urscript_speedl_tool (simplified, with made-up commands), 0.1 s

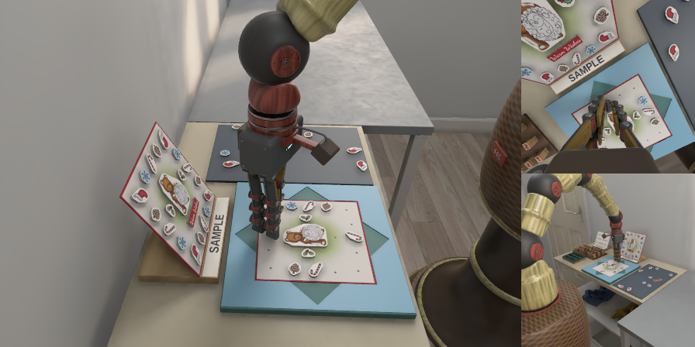R 17 446 437, 0 100 -1, 52 1 85, 14. Camera 495, 0 63 78, 100 0 0

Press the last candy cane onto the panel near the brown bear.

speedl(in_tool([0.002, -0.012, 0.045, 0.00, 0.00, 0.00]), a=5)
rq_move(237)
